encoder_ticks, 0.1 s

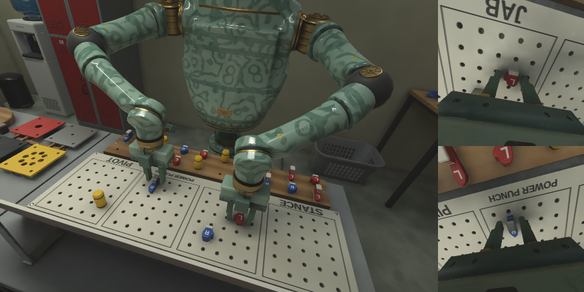R joints 83 30 -106 95 100 -82 93, 451 -128 866, 0 1 -100, 0 100 1, 34. L joints 85 24 -109 80 106 -77 80, 503 137 855, 0 0 -100, 1 100 0, 42. Torso joints 370. Base. Camera 862 136 1326, -80 -16 -58, -25 96 8
2995,2385,843,3132,3188,1120,3107,34,3014,2325,805,2961,3250,1170,2960,42,370,0,0,2048

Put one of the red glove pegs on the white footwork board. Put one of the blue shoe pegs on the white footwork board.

2995,2385,843,3132,3187,1121,3107,46,3015,2325,805,2961,3250,1170,2961,42,370,0,0,2048
